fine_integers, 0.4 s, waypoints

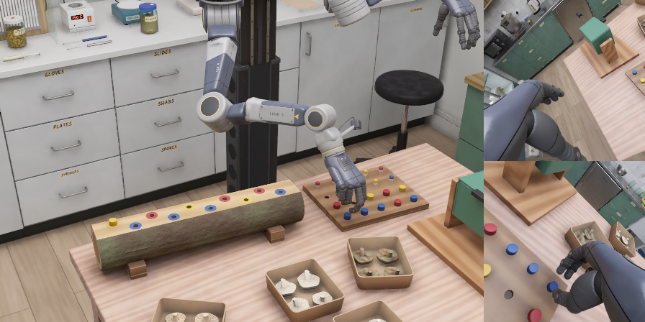R 633 -124 923, 0 0 -100, 99 11 0, 23, tips 15 28 124, 24 66 125, 6 66 125, -10 40 66, -21 39 59. L 458 319 1237, 0 0 -100, -100 0 0, 96, tips 15 12 123, 21 -106 124, 4 -106 125, -13 -107 122, -28 -104 102. Base. Camera 1801 -1053 1915, -76 40 -51, 47 88 -1
63329,-12383,92322,-20899,-23435,-35,2252,1515,2814,12424,2385,6566,12540,597,6567,12519,-989,3993,6611,-2132,3923,5939,45823,31940,123661,22213,-22203,-38,9600,1510,1200,12309,2106,-10565,12424,401,-10619,12530,-1250,-10691,12154,-2810,-10438,10221,0,0,0

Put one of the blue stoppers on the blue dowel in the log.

63371,-12538,92259,-20906,-23435,-49,2265,1527,2801,12426,2383,6536,12539,595,6572,12516,-994,3964,6556,-2154,3963,5888,45849,31964,123650,22215,-22206,-34,9600,1510,1200,12309,2106,-10565,12424,401,-10619,12530,-1250,-10691,12154,-2810,-10438,10221,-1,3,-1
